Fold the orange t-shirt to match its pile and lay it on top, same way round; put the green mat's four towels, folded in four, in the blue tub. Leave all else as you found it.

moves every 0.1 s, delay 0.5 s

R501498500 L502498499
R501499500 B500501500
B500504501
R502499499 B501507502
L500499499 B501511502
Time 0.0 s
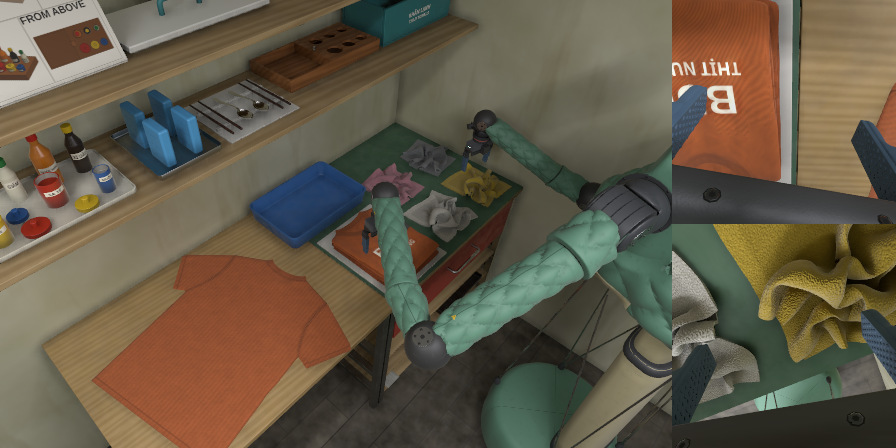C545 R646825659500600500585500553110e746815597 L536808531500600499415499448110e556763406

B502515503
B502518504
B502521505
B503525505
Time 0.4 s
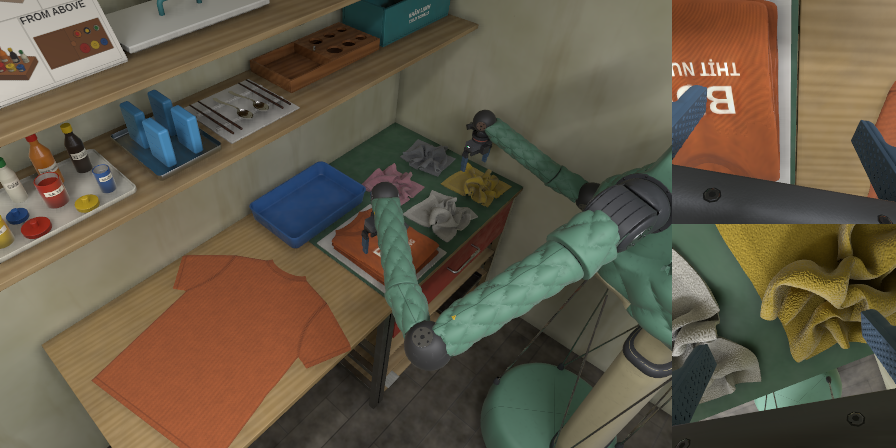C545 R644825658500600500585500553110e745815597 L536808530500600499415499447110e556763405

B503529506
B503532507
B503535507
B504537508
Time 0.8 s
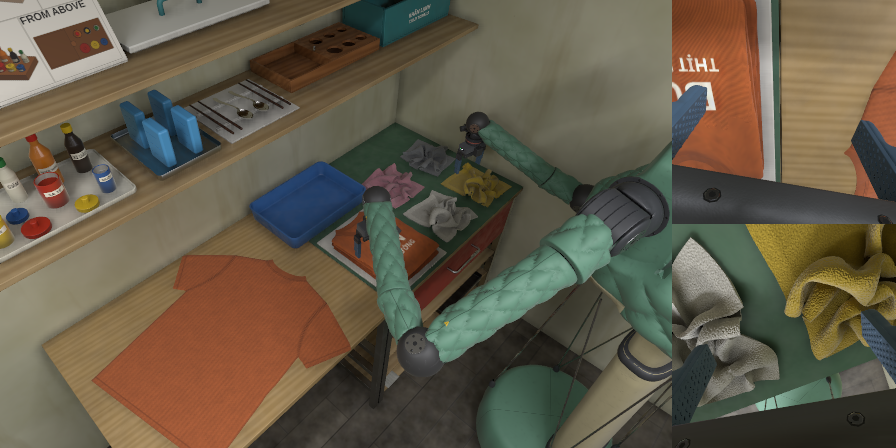C545 R636825655500600500584500554110e739815594 L529808525500600499416500447110e551763401

B504541509
B504542509
B504545509
B505546510
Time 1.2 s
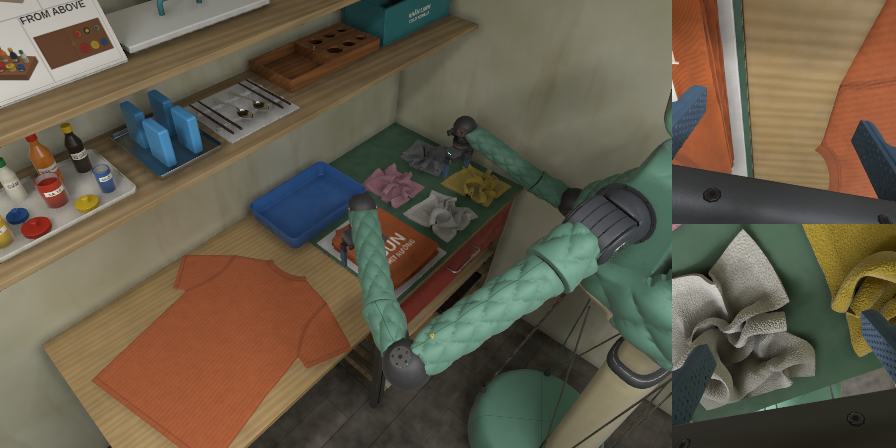C545 R619825646500600500583500556110e722815588 L515808514500600499417500445110e539763390

B505549511
B505549510
B505551510
B505551511
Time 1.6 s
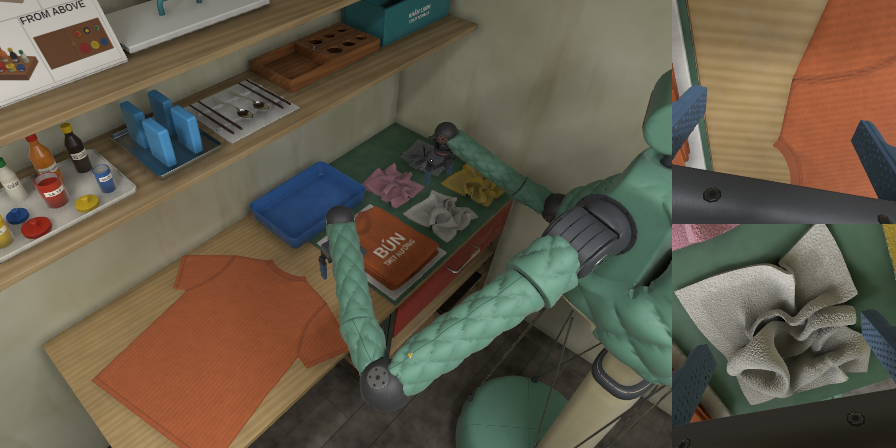C545 R599825635500600500582500558110e703815579 L497808501500600499418500443110e525763377

B505552512
B505552511
B505554511
B505553511
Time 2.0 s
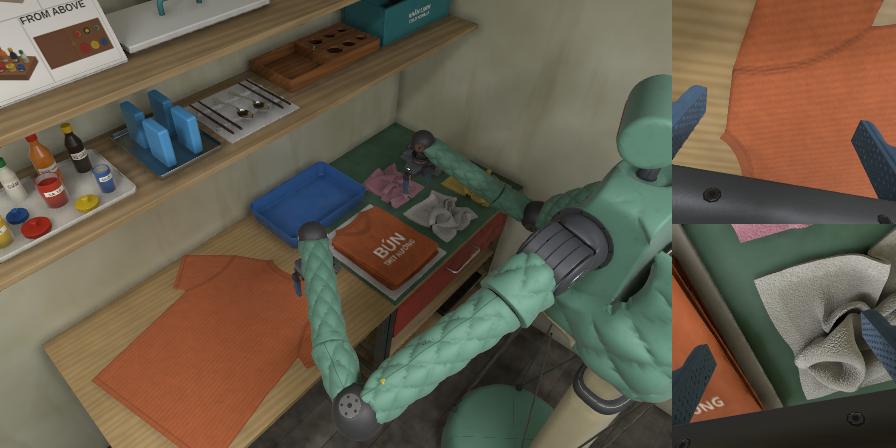C545 R574825621500600500580500560110e680815569 L477808484500600499420500440110e508763361

B505554512
B505551511
B505550511
B505550511
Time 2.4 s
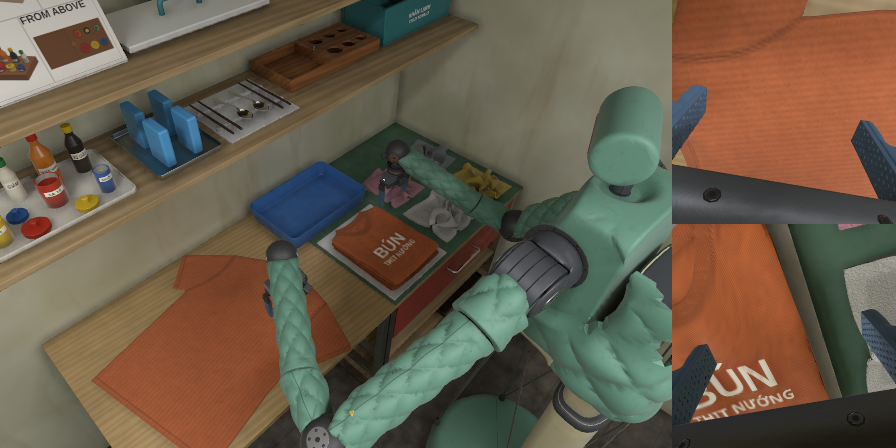C545 R549825606500600500578500563110e657815557 L457808465500600499422500437110e492763344

B505548510
B505547509
B504545509
B504543509
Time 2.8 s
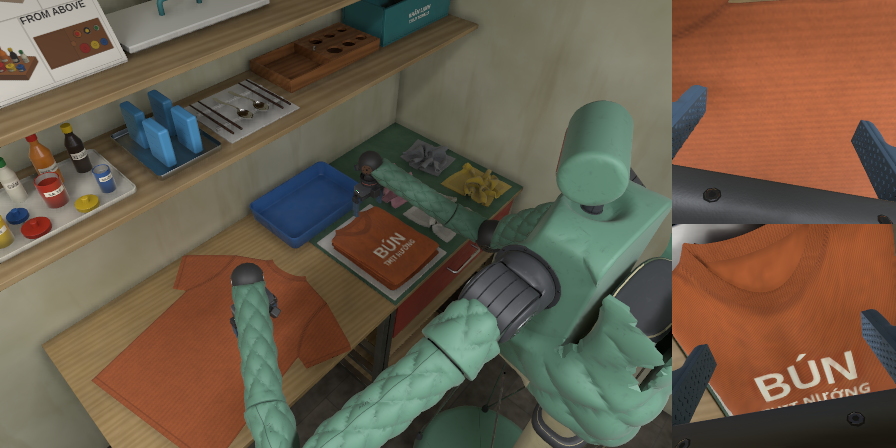C545 R524825589500600500576500566110e634815544 L437808445500600499424500435110e476763325

B504541509
B504537508
B504536508
B503533507
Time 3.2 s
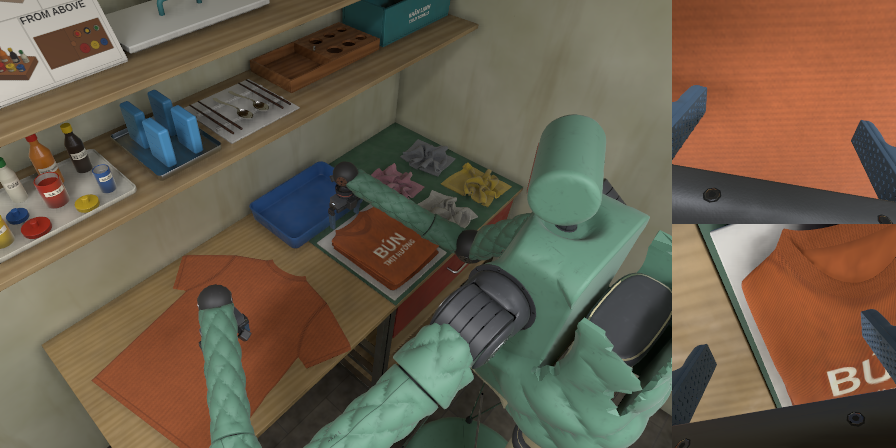C545 R503825574500600500574500568110e613815532 L419808428500600499426500433110e462763309

B503530506
B503527506
B502523505
B502520504
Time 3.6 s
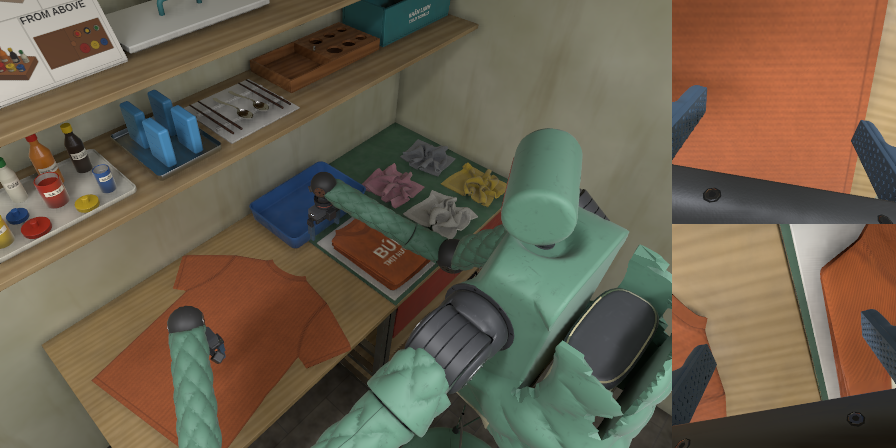C545 R485825561500600500572500570110e597815522 L406808413500600499428500431110e452763295

B502516503
B501512503
B501509502
hold
